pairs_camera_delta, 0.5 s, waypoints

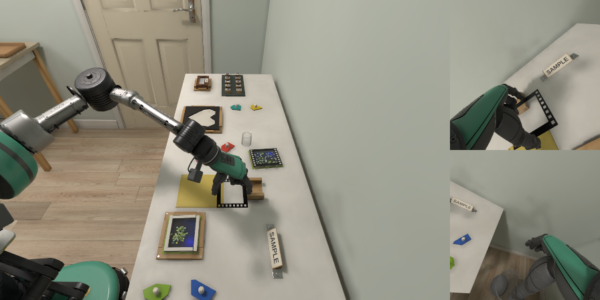R -164 262 254, -1 74 68, 95 21 -21, 96, tips 15 -12 123, 21 106 124, 4 106 125, -13 107 122, -28 104 102. L 22 119 684, 0 73 68, -100 1 -1, 57, tips 15 4 125, 15 -94 125, 6 -43 71, -10 -40 63, -22 -39 57. Base. Camera 1410, 1 -73 -68

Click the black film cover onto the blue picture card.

R: position x=+0 y=+0 z=+0 thumb thumb_x=+0 thumb_y=+0 thumb_z=+0 | L: position x=-90 y=+47 z=-50 rotation rx=+0.0 ry=-0.2 rz=+0.3 grip=-15 thumb thumb_x=+0 thumb_y=-4 thumb_z=+0 index index_x=+0 index_y=+2 index_z=+1 middle middle_x=+0 middle_y=+0 middle_z=+0 ring ring_x=+0 ring_y=+0 ring_z=+0 little little_x=+0 little_y=+0 little_z=+0 | base forward=+0 left=+0 turn_left=+0.0
